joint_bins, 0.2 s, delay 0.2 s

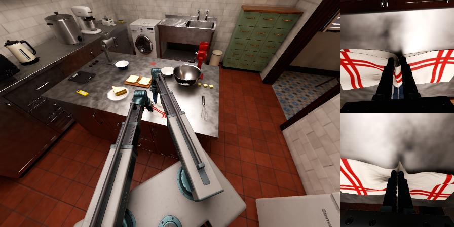R joints 12 142 145 12 -105 -143, 671 -257 18, -22 25 -94, -74 -67 0, 2. L joints -31 92 93 4 -71 -12, 606 -190 18, 24 -23 -95, 68 73 0, 14. Torso joints 654. Camera 28 -38 699, 54 -31 -78, -49 -87 0

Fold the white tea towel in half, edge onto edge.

128 128 128 128 128 128 14 128 128 128 128 128 128 94 128
